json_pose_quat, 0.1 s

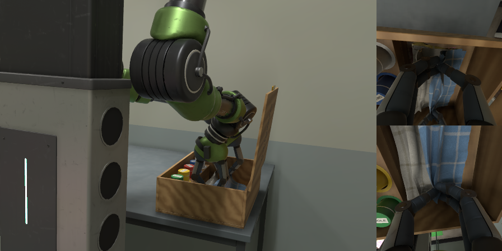R 286 -194 863, 0 -8 -100, 3 -100 8, 0, tips 0 -10 141, 12 2 144, -12 2 145. L 475 -188 863, 0 -8 -100, 3 -100 8, 0, tips 0 6 141, 12 -7 145, -12 -5 145. Base. Camera -561 -433 1200, 92 34 -18, 36 -93 5
{"right": {"position": [0.286, -0.194, 0.863], "rotation": [0.041, 0.999, 0.017, 0.001], "gripper": 0.000, "thumb": [0.000, -0.010, 0.141], "index": [0.012, 0.002, 0.144], "middle": [-0.012, 0.002, 0.145]}, "left": {"position": [0.475, -0.188, 0.863], "rotation": [0.041, 0.999, 0.016, 0.001], "gripper": 0.000, "thumb": [0.000, 0.006, 0.141], "index": [0.012, -0.007, 0.145], "middle": [-0.012, -0.005, 0.145]}, "base": [0.000, 0.000, 0.000]}

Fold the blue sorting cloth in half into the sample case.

{"right": {"position": [0.286, -0.190, 0.868], "rotation": [0.029, 0.999, 0.017, 0.000], "thumb": [0.000, 0.005, 0.134], "index": [0.012, -0.010, 0.137], "middle": [-0.012, -0.012, 0.137]}, "left": {"position": [0.475, -0.184, 0.867], "rotation": [0.023, 1.000, 0.017, 0.000], "thumb": [0.000, -0.009, 0.134], "index": [0.012, 0.009, 0.137], "middle": [-0.012, 0.008, 0.138]}, "base": [0.000, 0.000, -0.001]}
